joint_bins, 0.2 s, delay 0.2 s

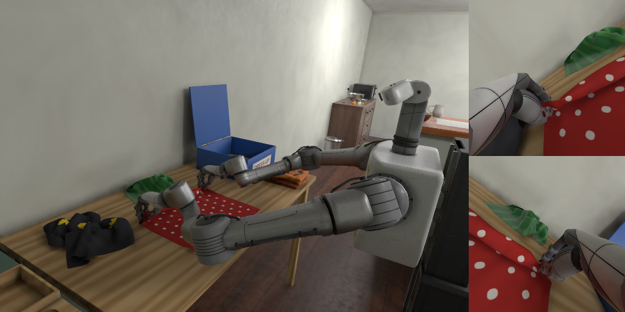R joints 62 41 -74 77 14 -46 81, 860 -182 808, 36 0 -93, 93 0 36, 0, tips 18 45 134, 26 59 137, 7 61 135, -12 58 132. L joints 61 41 -72 77 14 -47 80, 859 187 809, 36 0 -93, -93 0 -36, 0, tips 19 -50 131, 26 -62 136, 7 -62 135, -11 -59 132. Torso joints 623. Base. Camera 62 974 1426, 46 -83 -31, -86 -50 7

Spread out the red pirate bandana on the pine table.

134 126 125 122 146 127 118 134 128 128 128 128 128 128 128 129 128 128 127 127 136 127 121 121 147 129 120 142 128 129 128 128 127 128 128 127 128 128 129 128 128 128 128 128
